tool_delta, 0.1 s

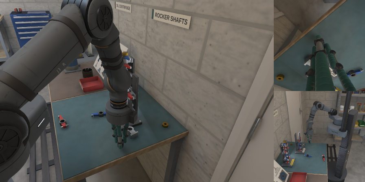R -52 560 510, 1 100 1, -85 1 -52, 25. Base. Camera 608, 2 51 86, 100 -3 0

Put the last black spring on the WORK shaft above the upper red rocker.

R490493447506498488494 B500500500
